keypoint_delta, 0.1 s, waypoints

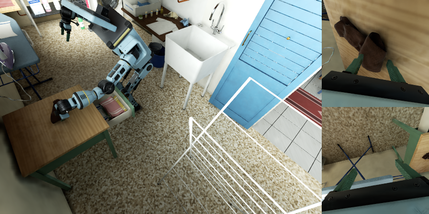R -761 844 1314, -32 91 -26, 63 0 -78, 110. L -645 1056 634, -52 84 15, 54 46 -70, 67. Base. Camera 1806, 8 81 59, 100 -10 0

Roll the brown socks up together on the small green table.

R500500500 L500504501500499500499498499 B500501500
